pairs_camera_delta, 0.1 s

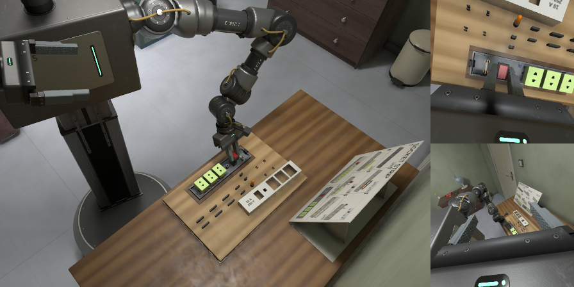R -262 -136 658, 87 -11 48, 36 81 -46, 110. L 69 44 1295, 23 77 60, -73 54 -42, 21. Camera 1157, 3 -58 -81

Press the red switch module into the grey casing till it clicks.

R: position x=+0 y=+0 z=+0 | L: position x=-1 y=+2 z=+2 grip=-21
